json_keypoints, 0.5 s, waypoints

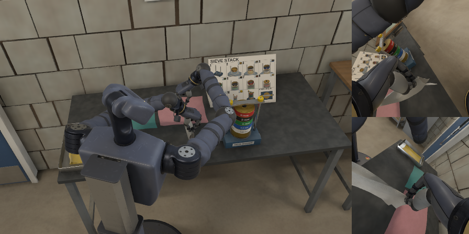R 588 -64 220, -1 2 -100, -41 91 2, 0, tips 15 31 123, 18 45 124, 6 43 124, -10 43 56, -22 42 51. L 413 -169 221, 1 -2 -100, -41 91 -2, 0, tips 15 -29 124, 19 -45 124, 6 -41 122, -10 -43 56, -22 -42 51. Base. Camera -626 -421 1324, 69 23 -69, 28 -96 -3
{"right": {"points": [588.6, -66.1, 340.3, 591.8, -72.7, 220.1, 583.5, -54.5, 220.5], "thumb": [15.4, 30.6, 123.4], "index": [17.7, 44.9, 123.5], "middle": [5.6, 43.4, 123.8], "ring": [-10.1, 43.1, 55.7], "little": [-22.0, 42.0, 50.6]}, "left": {"points": [412.6, -165.9, 340.6, 409.3, -159.4, 220.4, 417.5, -177.6, 220.8], "thumb": [15.0, -28.7, 123.6], "index": [18.5, -44.8, 123.5], "middle": [5.7, -41.0, 121.9], "ring": [-10.5, -42.9, 55.8], "little": [-21.9, -41.6, 50.8]}, "base": [0.0, 0.0, 0.000]}

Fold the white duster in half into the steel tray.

{"right": {"points": [588.5, -65.2, 341.2, 591.6, -71.8, 221.0, 583.4, -53.6, 221.4], "thumb": [17.3, 49.8, 117.2], "index": [19.7, 36.7, 120.0], "middle": [4.6, 36.7, 119.2], "ring": [-10.2, 43.3, 55.5], "little": [-21.5, 41.7, 50.8]}, "left": {"points": [412.7, -165.4, 340.5, 409.4, -158.9, 220.3, 417.7, -177.1, 220.8], "thumb": [16.9, -48.7, 117.1], "index": [19.6, -36.4, 119.7], "middle": [4.7, -36.0, 118.7], "ring": [-10.7, -43.2, 55.6], "little": [-21.2, -40.8, 51.4]}, "base": [67.7, 3.3, 0.102]}
